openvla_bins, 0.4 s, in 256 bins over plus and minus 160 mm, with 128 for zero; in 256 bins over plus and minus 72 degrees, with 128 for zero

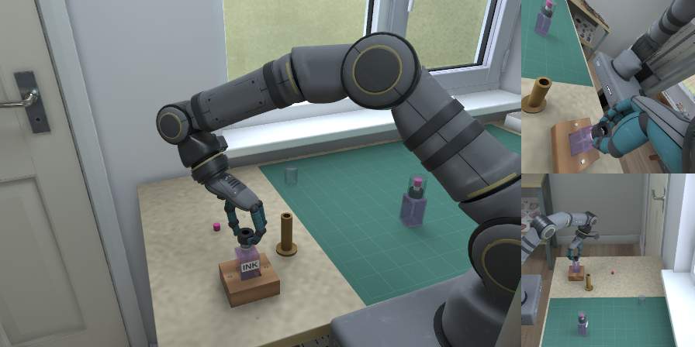R -26 104 661, 3 88 47, 82 25 -51, 20, tips 13 22 104, 21 55 105, 5 55 105. Base. Camera 518, -3 -88 -47

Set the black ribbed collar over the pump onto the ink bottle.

128 135 132 128 128 128 18 128 128 128 128 128 128 128 128 128 128 128 128
